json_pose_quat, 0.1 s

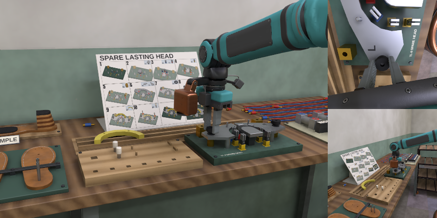R 421 -525 57, 0 0 -100, -75 66 0, 27. Base. Camera 348 403 379, 23 -93 -28, -97 -24 2
{"arm": {"position": [0.421, -0.525, 0.057], "rotation": [0.003, -0.411, 0.912, 0.001], "gripper": 0.027}, "base": [0.000, 0.000, 0.000]}

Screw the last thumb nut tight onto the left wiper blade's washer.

{"arm": {"rotation": [0.003, -0.140, 0.990, 0.001], "gripper": 0.000}}
